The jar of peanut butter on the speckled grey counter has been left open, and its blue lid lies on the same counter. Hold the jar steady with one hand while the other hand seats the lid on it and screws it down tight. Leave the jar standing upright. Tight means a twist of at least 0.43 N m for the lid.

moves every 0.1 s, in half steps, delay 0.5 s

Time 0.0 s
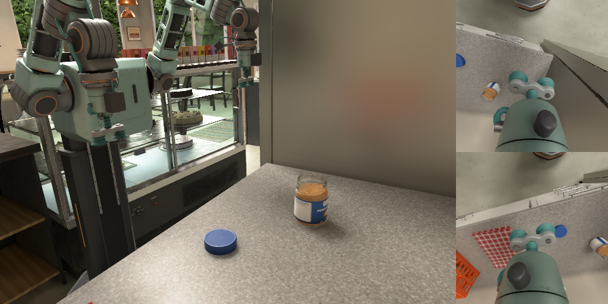C519 R439544403500600500556500583040e400457463 L512532500501600499556500583040e462454559

hold
R504502500500494500500 L497504495496494498500
R512506500500484500500 L495510487492484495500
R521512499500472500500 L493518476488470491500
R530518499500460500500 L494528466481458488500
R540524497499448498500 L494536455473446486500
R547530497499438498500 L493542446466436486500
R551534495499430498500 L495548440458428488500
R552534497497428499500 L498552438453426491500
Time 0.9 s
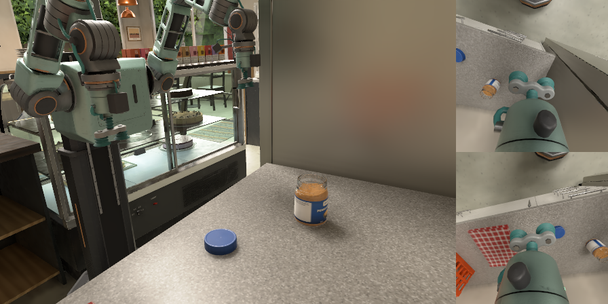C519 R441546403500600500546500589040e402458463 L511534497504600495547503588040e463454560

R552536497497428499500 L505550439448430494500
R550536498499428498500 L509550441445432498500
R549538496499428498500 L513552441441434503500
R549538496497430499500 L515554440439438506500
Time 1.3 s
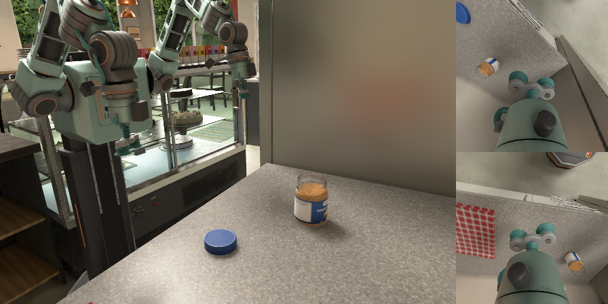C519 R450552403501600500505500600040e410464461 L510543486520595477505522597040e468457561

R547540497497428499500 L519556442435442508500
R547540497497428499500 L524556446434446511500
R546542498497428499500 L528556449429450514500
R545542497497430499500 L530556449427454518500
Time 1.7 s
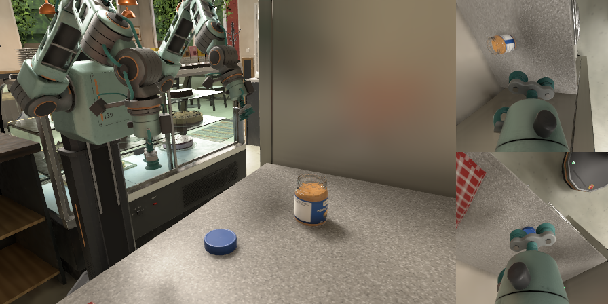C519 R461559402501600499454501589040e418473458 L512553474538582457461556573040e476464556

R543544498497430499500 L534558452426458521500
R543544498497430499500 L535558453425464522500
R541546499497428499500 L539560456421468524500e548618483
R540546497497428499500 L542558461419474525500e535618481
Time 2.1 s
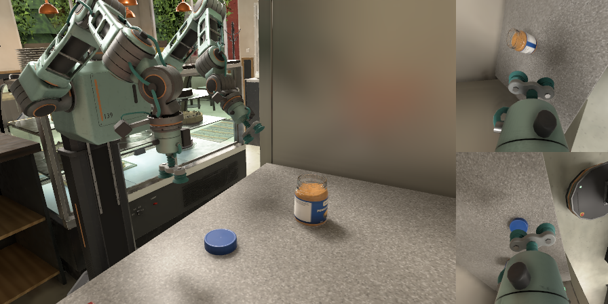C519 R471568402502600498416502554040e425484456 L516564462552562441436574520040e486478548

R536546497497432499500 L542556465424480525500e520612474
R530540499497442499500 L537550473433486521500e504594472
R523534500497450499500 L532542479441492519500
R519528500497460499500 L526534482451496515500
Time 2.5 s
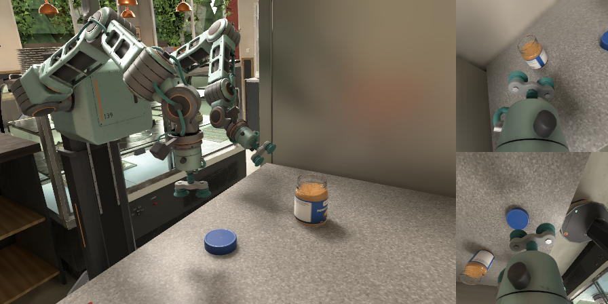C519 R480577401503600498400503505040e431495453 L524576452562536430426557464040e497501544

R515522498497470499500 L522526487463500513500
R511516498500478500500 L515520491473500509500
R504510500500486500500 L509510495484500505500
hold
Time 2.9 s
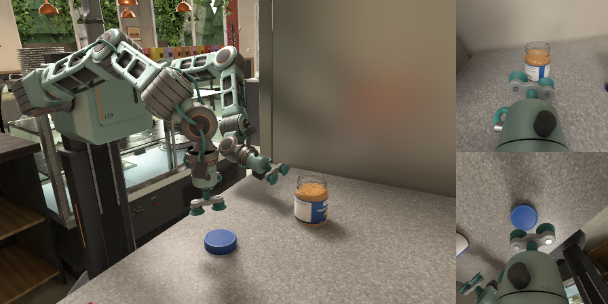C519 R487586401504600498408503461040e433507449 L532587446566511426426519436040e500521539

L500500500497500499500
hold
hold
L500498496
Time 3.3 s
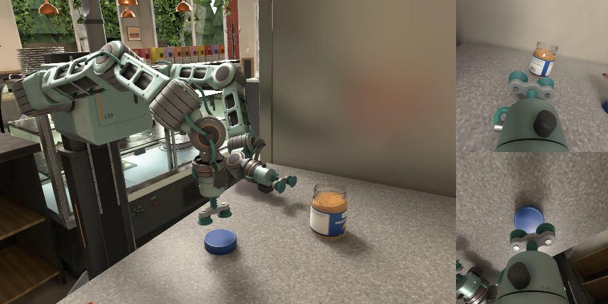C519 R489590401504600498416502446040e434511447 L536591444567501425425500433040e498532536

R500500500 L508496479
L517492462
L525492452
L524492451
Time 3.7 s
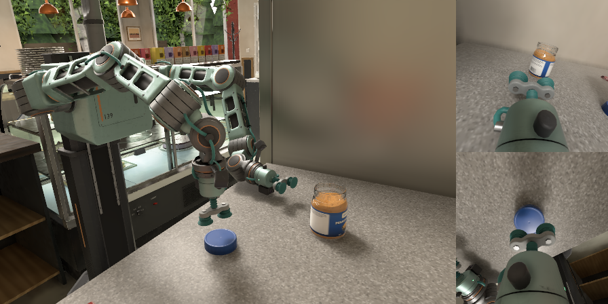C519 R489590401504600497416502445040e434511447 L536591444567500425425500433040e498532536

L523492456
L517492466
L510494482
L503498493
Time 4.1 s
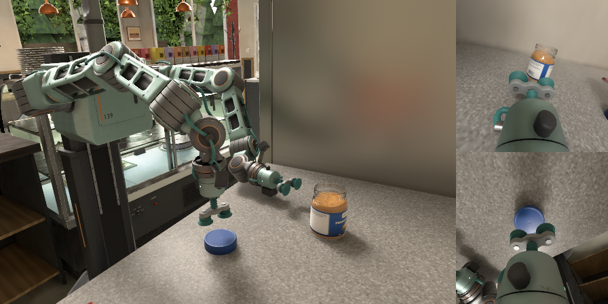C519 R489590401504600497416502445040e434511447 L539590437567500426426500433040e497536534

hold
hold
hold
R500498500 L500498500
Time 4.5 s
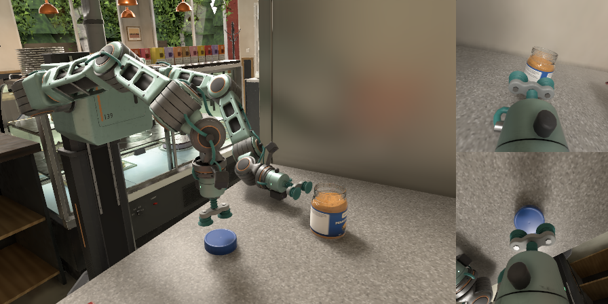C519 R489590401504600497416502445040e434511447 L543589430567500426426500433040e493541530

Re498506501 Le502496499
Re497510499 Le504498502
Re496514500 Le508502505
Re495514499 Le510504508
Re492518498 Le508506509
Re492516498 Le507506508
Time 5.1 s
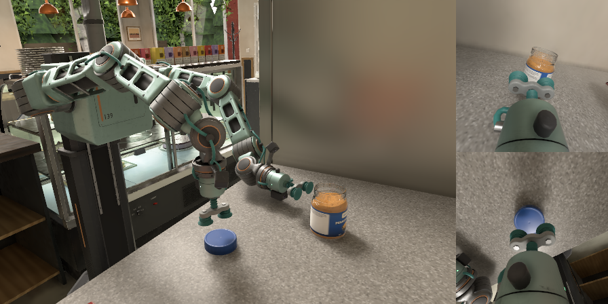C519 R489590401504600497416502445040e434512447 L543589430567500426426500433040e493540530

Re493518497 L500500500e507508508
Re493516497 Le504506507
R500502500
Re496508498 Le502504503
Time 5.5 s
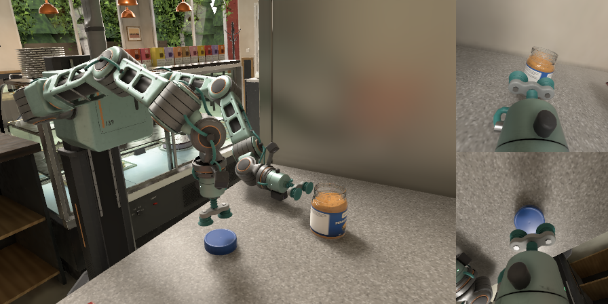C519 R489590401504600497416502445040e432515447 L543589430567500426426500433040e495541531

hold
R498500501
L500500500
hold
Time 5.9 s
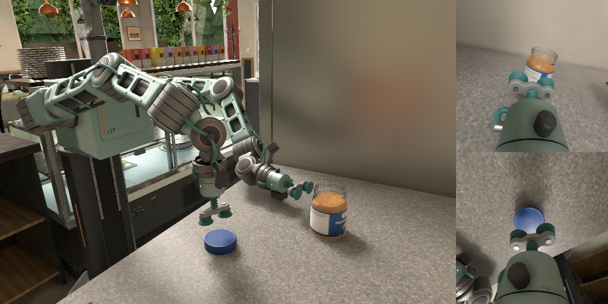C519 R489590401504600497416502445040e431518446 L543589430567500426426500433040e496543533

hold
R502514499500500500460 L508504490500500500460
R503530498 L516508481
R505542497 L524510474
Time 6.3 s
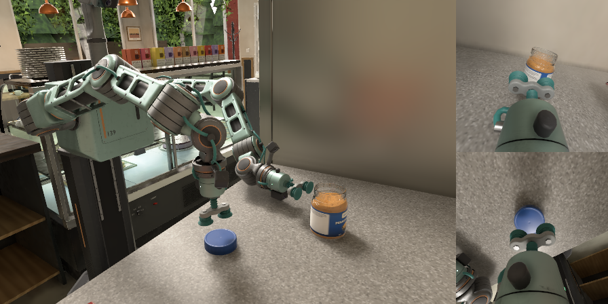C519 R489590401504600497416502445040e431518446 L543589430567500426426500433040e496543533

R504542495 L526510473
R503536498 L522506475
R502530499 L516502481
R500524500 L510500485
R500516500 L508500490
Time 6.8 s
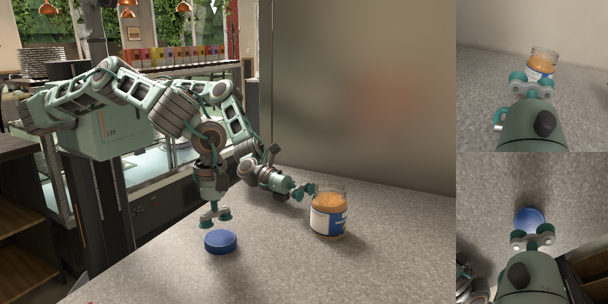C519 R490594401504600497416502445000e432522446 L546590427567500425425500433000e494548530

R500510500 L507500491
L506500494
L504502495
L503502498502500499500
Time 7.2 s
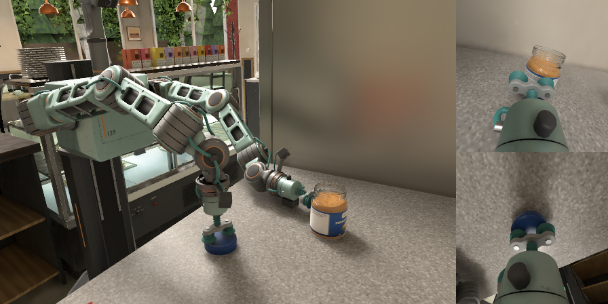C519 R490601400504600497416502445000e433526445 L550591422567500426426500433000e490554526

hold
hold
hold
hold
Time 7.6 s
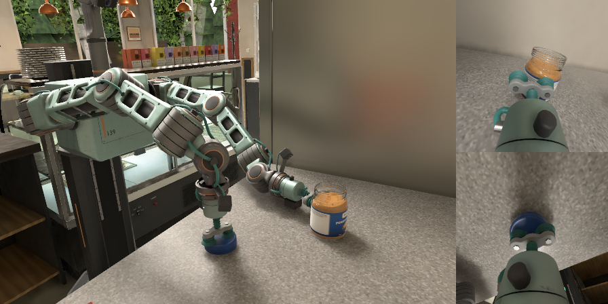C519 R490601400504600498416502445000e432526444 L551591421566500425425500434000e489556525

hold
L502504496
hold
hold
R501500502498496501500 L496504500501496502500
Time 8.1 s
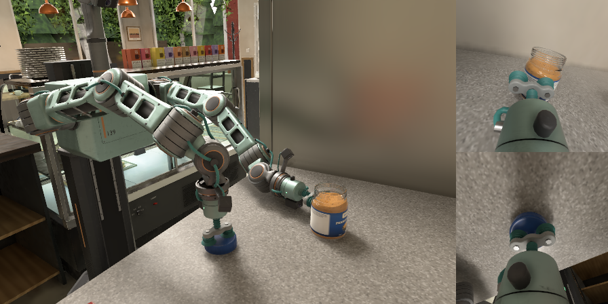C519 R490602400504600498416502445000e432526444 L551591421565499424424500435000e489556526

R499488503498494501500 L488504503501498502500
R496470505498490501500 L476504510501502502500
R494452506499486503500 L465504516501506502500
R496440509499482503500 L459504517501506502500
R500436512499480503500 L459506517501506502500
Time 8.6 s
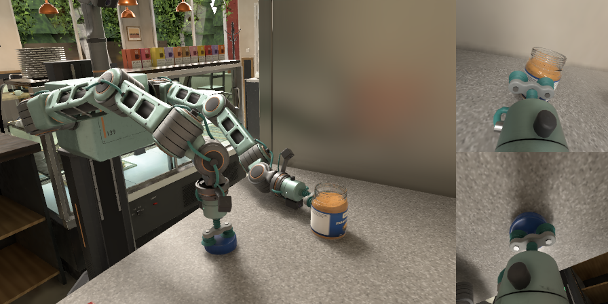C519 R490602400504600498417502444000e433526445 L551591421565499424424500435000e489556526

R502436515502480503500 L457506518501506502500
R506436518502480503500 L456506519501506502500e512466512
R513440522499480503500e488478491 L455506518501508502500e507468508
R524444528499478503500e489482493 L455506518501508502500e504472507
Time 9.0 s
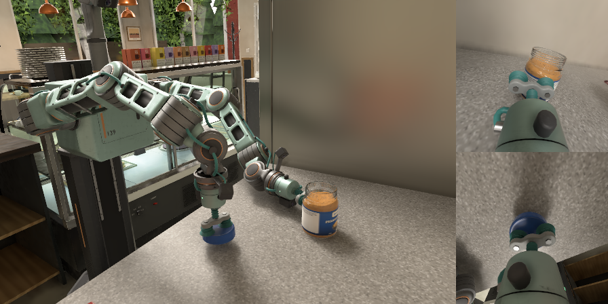C519 R489593401504600497423501437000e432521446 L545591424561499420420500439000e493550529

R532454534500478504500e492498486 L457506518501506502500
R539464535499480503500 L456506517501506502500
R548476537501480502500 L456506517501508502500
R551486539501480502500 L456506517501508502500
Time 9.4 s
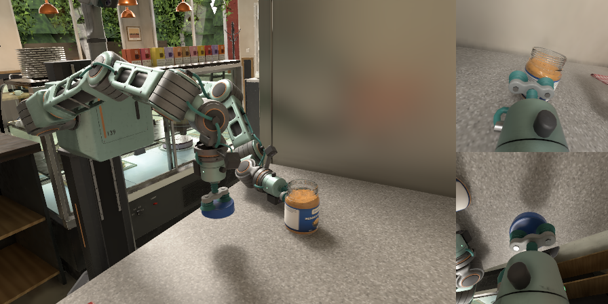C519 R491579405503600498433501426000e429515445 L536591427554499416416500446000e496543532

R552496541501480502500 L456504517503506501500
R551504539498480501500 L458504516503506501500
R546508533498482501500 L464504514501504502500
R537508527498486501500 L469504511501504502500
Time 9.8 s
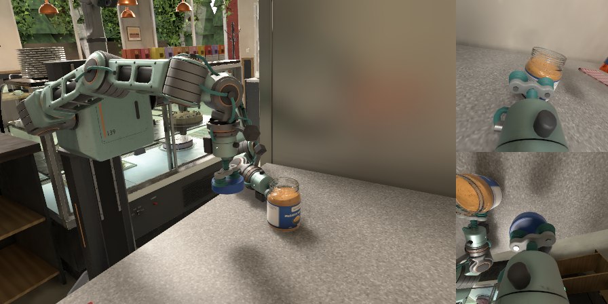C519 R498571413501600499445500416000e429517442 L527591431547499412412500453000e496538534

R526506520500490500500 L477504509
R517504513 L484504505503500501500
R510502506497498499500
L496504500
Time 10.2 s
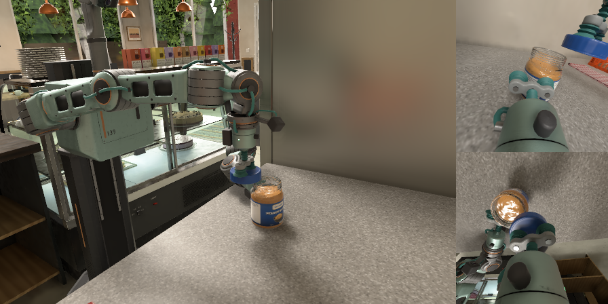C519 R508571421500600500458500409000e433527445 L519591434541499409409500459000e496534535

hold
L497504499500496500500
hold
hold
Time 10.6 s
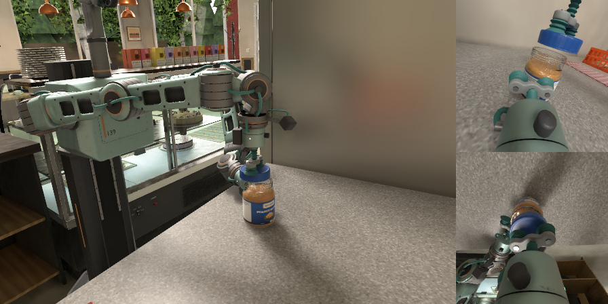C519 R512571424500600500462500408000e435531448 L516591436539500408408500461000e496533535

R497502499 L494504501
R494502501 L489504502e493494492
R494502501 L487504501
R494502501 L485504502
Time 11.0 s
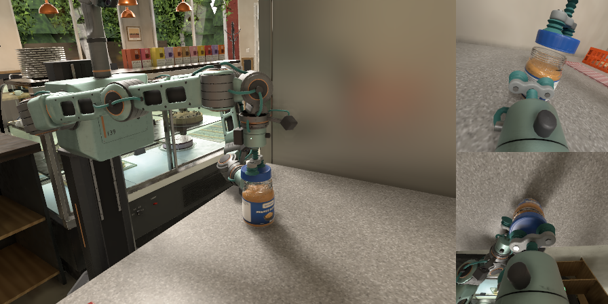C519 R513572424500600500462500407000e435531448 L516591436539499408408500461000e496533535

R494502501 L489504502
L492504502
hold
L496504500
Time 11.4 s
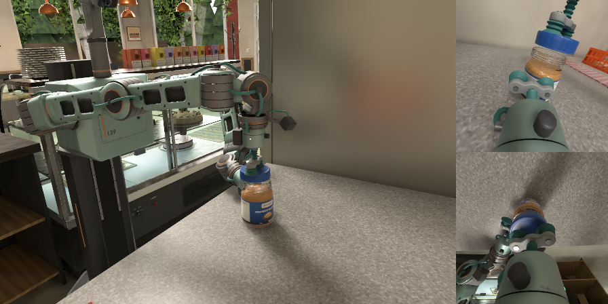C519 R512572424500600500462500407000e435530447 L514591436538499408408500462000e495532534

hold
R500500500
hold
hold
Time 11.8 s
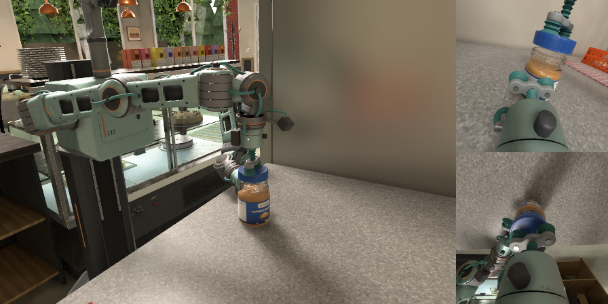C519 R511572425500600500462500407000e434529447 L513591436539499408408500461000e495532533

R500504500
R500506500
R500510500
R500510500
R499514498
R501516497
R502518499
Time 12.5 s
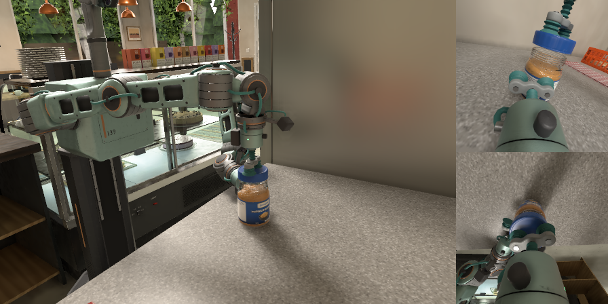C519 R511573425500600500462500407000e434529447 L513591436539499408408500461000e495532533

R500520500
hold
R499506498
hold
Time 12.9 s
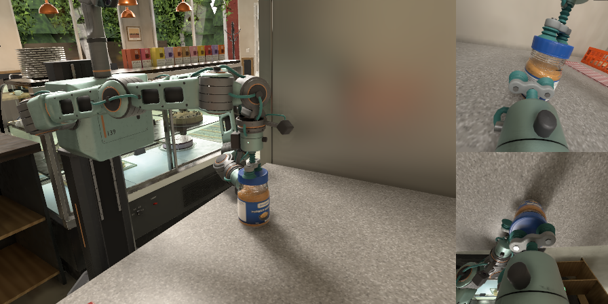C519 R511575425500600500462500407000e435530447 L513591436539499408408500461000e495532533

hold
R500506500498522501500e498500501
R500506500498548501500
R498506501500576500500
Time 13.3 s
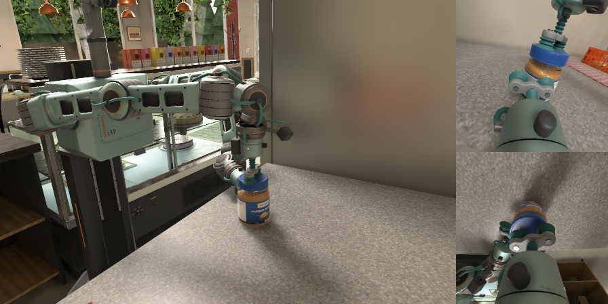C519 R511578425500600500462500408000e435531447 L513591436539499408408500461000e495532533

R498506501500598500500
R499506503498610501500
R499506503498612501500
R501506502500612500500
R502506503500612500500
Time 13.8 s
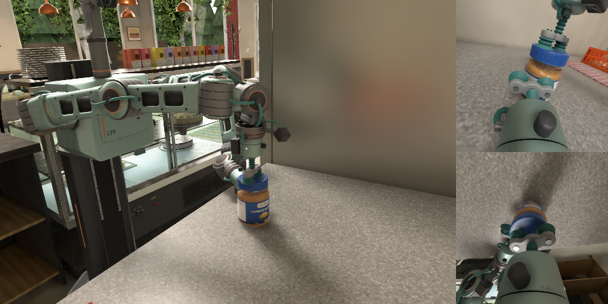C519 R511578425500600500442500418000e434528448 L513591436539499408408500461000e495532533

R504506502500612500500
R504506502500610500500
R505504501499612498500
R505504501499612498500
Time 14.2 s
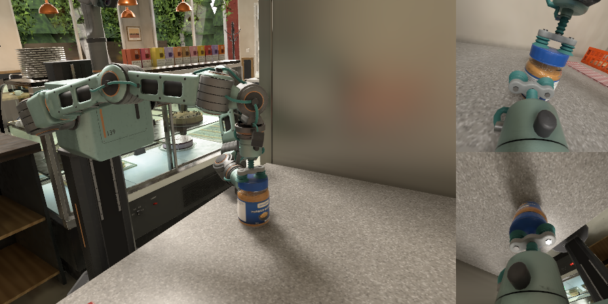C519 R510578426500600500402500482000e434519452 L513591436539499408408500461000e495532533

R507504500500614500500
R507504500500612500500
R506506499500612500500
R508506498499610498500
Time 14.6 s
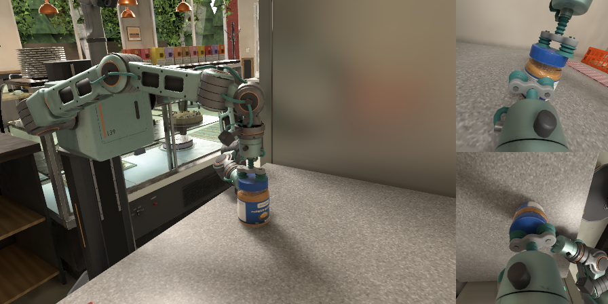C519 R510578427500600500418500558000e434515455 L513591436539499408408500461000e495532533

R507508496499610498500
R507510496501612497500
R507514496501614497500
R506516494501614497500
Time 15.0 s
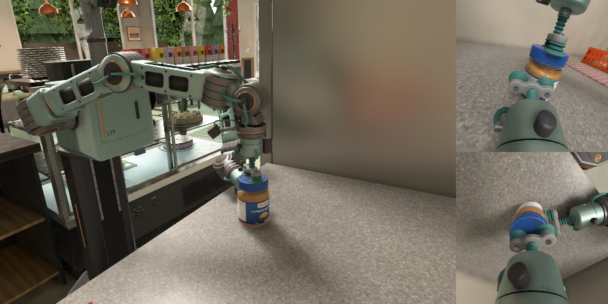C519 R511578427500600499485501599000e434516456 L513591436539499408408500461000e495532533

R506516494501610497500e519558508
R505518492501610497500
R503518493501612497500
R503518493499610498500e507534500
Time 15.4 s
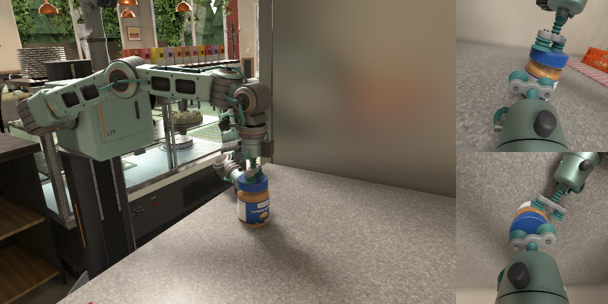C519 R512578427500600499561501580000e437521458 L513591436539499408408500461000e495532533

R503518493499596498500e503520498
R504518495499582498500e501506497
R505518497499566498500
R505518497499554498500
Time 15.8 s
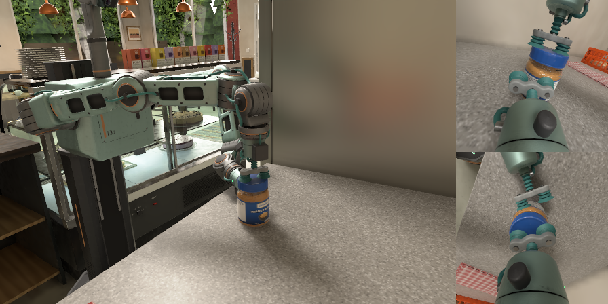C519 R512579426499600499599501512000e440531460 L513591436539499408408500461000e495532533

R504518495499544498500e501508502
R504516495499536498500e500500500
R504516495499524498500e500500500
Re501506502
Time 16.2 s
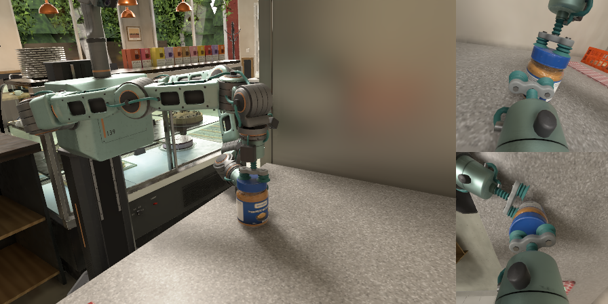C519 R512579425499600500587501451000e440532459 L513591437538499408408500462000e495532534

hold
hold
R505510497500504500530
R505506497 L495504496501496502530
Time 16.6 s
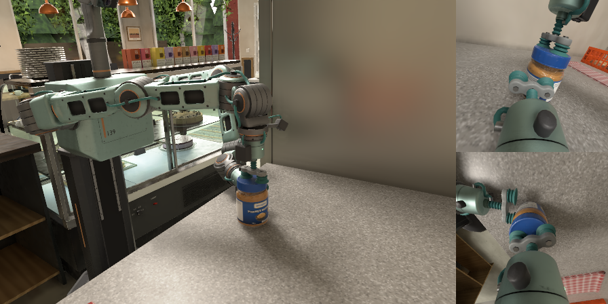C519 R512579425500600500572500430000e440531459 L513591437538499408408500462000e495532534

R505502497
R503498498
R502492499
R500482500
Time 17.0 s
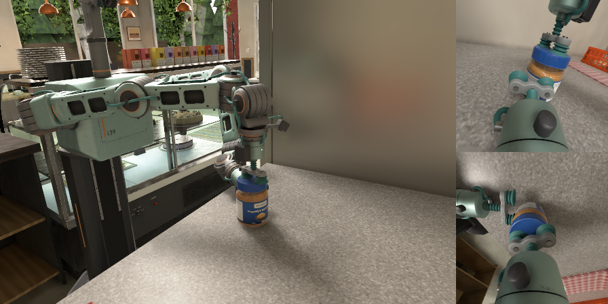C519 R512579425500600500570500429000e440532459 L513591437538499408408500462000e495532534

R497468502 L498500508
R490454503 L493500516
R482444509 L486494532
R472438512 L481488546
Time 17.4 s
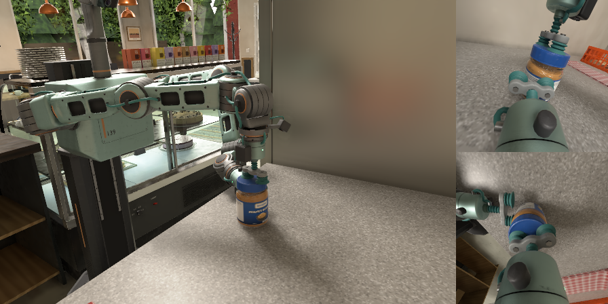C519 R512579425500600500569500428040e440531459 L512591436539500408408500461040e495532533

R464442514 L476480554
R458452516 L476476554
R465468512 L481478542e493468504
R475480508 L489484528
